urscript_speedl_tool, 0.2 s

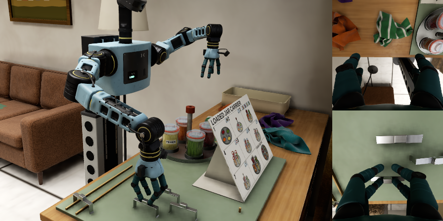R -36 550 822, 0 100 0, 85 0 -53, 14, tips 19 -15 131, 19 16 131, -19 18 131, -19 -18 131. L 245 302 1585, 0 100 0, -52 0 -86, 112, tips 19 66 131, 19 -66 131, -19 -66 131, -19 66 131. Base. Camera 611, 1 31 95, 100 -3 0

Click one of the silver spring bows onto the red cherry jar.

speedl(in_tool([0.000, 0.000, 0.000, 0.00, 0.00, 0.00]), a=5) # right
rq_move(243) # right
set_thumb([0.000, 0.016, 0.000]) # right
set_index([0.000, -0.014, 0.000]) # right
set_middle([0.000, 0.012, -0.002]) # right
set_ring([0.000, -0.015, 0.001]) # right
speedl(in_tool([0.000, 0.000, 0.000, 0.00, 0.00, 0.00]), a=5) # left
rq_move(0) # left
set_thumb([0.000, 0.000, 0.000]) # left
set_index([0.000, 0.000, 0.000]) # left
set_middle([0.000, 0.000, 0.000]) # left
set_ring([0.000, 0.000, 0.000]) # left
set_base([0.000, 0.000, 0.00])
